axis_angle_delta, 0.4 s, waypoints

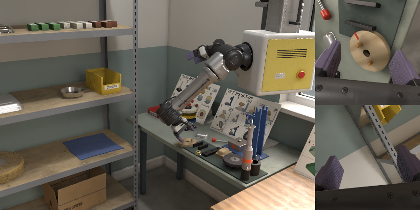R 526 204 503, 57 66 -49, -57 75 35, 94. L 365 287 81, -1 -57 -82, -24 80 -55, 85. Base. Camera -1289 994 888, 90 -28 -33, -29 -96 2

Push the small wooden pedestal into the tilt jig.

right position: 0.0 0.0 0.0
left position: 1.6 -0.6 0.4; rotation: 0.49 -0.54 -0.68 25.8
base: 0.0 0.0 0.0
